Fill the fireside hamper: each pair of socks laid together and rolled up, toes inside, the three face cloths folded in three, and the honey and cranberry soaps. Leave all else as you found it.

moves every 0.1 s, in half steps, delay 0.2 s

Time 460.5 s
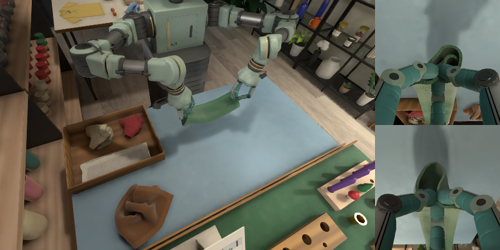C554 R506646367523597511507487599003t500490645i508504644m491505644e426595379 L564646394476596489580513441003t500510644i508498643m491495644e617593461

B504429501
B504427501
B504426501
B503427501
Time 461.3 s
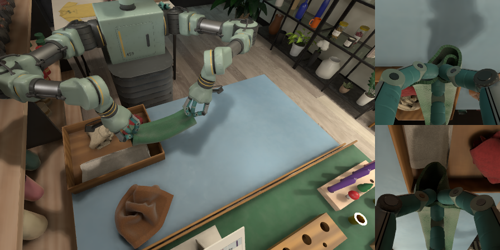C554 R456646339523597512507487599003t500490645i508504644m491505644e377595351 L513646367476597489580513442003t500510644i508498643m491495644e567593435

B503440500
B503445500
B503452501
L502498504 B502459501
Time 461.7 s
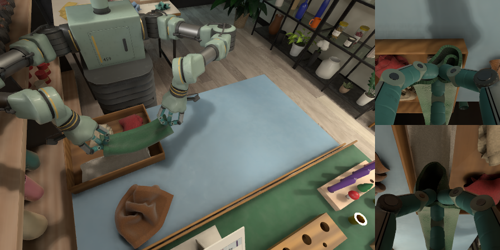C554 R433646327523597512507486599003t500490645i508504644m491505644e354595338 L490646354476597489580513442003t500510644i508498643m491495644e543593423

B501467501
B501474500
B501483500
B501491500
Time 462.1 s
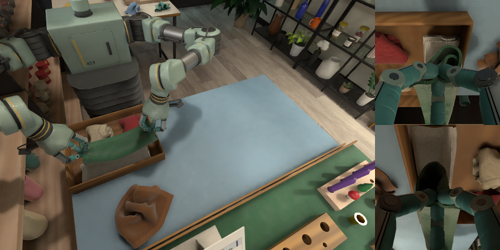C554 R419646319523596512506486599003t500490645i508504644m491505644e339595330 L476646347477597489581513442003t500510644i508498643m491495644e528593415

hold
hold
hold
hold
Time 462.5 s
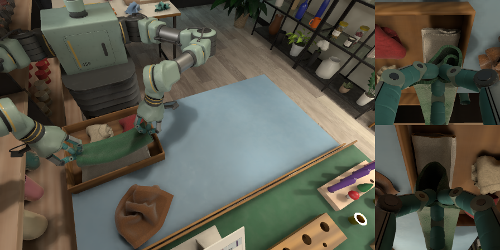C554 R416646318523597512506487599003t500490645i508504644m491505644e334595327 L473646345476597489581513442003t500510644i508498643m491495644e524593412

hold
hold
hold
hold
